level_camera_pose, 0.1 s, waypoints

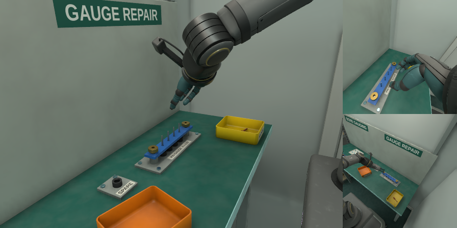R 12 171 544, -48 82 31, 53 0 85, 35, tips 12 15 105, 20 63 105, 5 63 105. Base. Camera 1142, -1 35 94, 100 3 0
R503543386452582531553500585035t500500500i500500500m500500500 B500500500

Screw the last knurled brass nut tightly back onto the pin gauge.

done
